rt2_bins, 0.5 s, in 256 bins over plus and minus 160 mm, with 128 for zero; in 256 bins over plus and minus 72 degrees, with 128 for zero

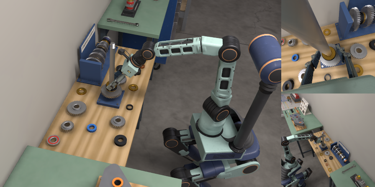R 555 -152 120, 56 -16 -81, -27 -96 0, 66. Base. Camera 639 1014 1136, -15 -72 -68, -99 12 9

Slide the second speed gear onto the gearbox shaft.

0 125 129 133 128 128 128 60 128 128 128
